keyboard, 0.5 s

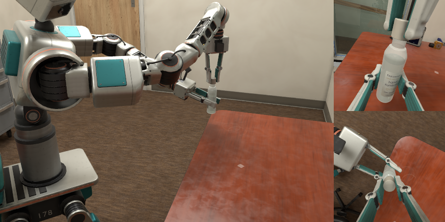R 193 482 1342, 0 100 0, 95 0 32, 26. L 203 591 1335, 85 26 -45, -47 0 -88, 36. Camera 700, 0 43 90, 100 1 0

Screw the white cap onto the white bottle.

R> f10 x12 L> x9
